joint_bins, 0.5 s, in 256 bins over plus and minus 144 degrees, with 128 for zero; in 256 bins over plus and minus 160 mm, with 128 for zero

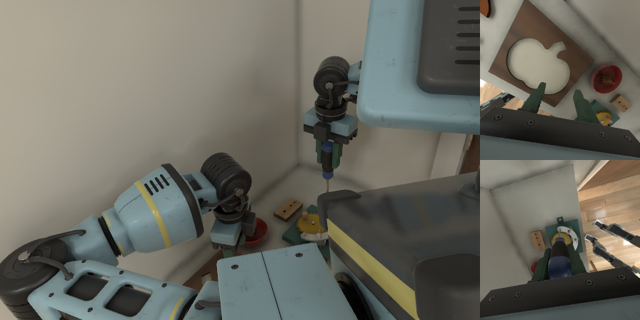R joints 131 3 -101 67 -73 87 112, 559 15 198, 0 0 -100, -76 -64 0, 29. L joints 104 64 -79 131 -99 91 -49, 403 269 118, 9 0 -100, 90 -42 9, 54. Torso joints 408. Base. Camera -118 282 695, 83 -7 -56, -15 -98 -9

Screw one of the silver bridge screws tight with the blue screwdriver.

127 129 131 129 125 129 73 1 128 128 128 128 128 128 128 126 126 128 128 128
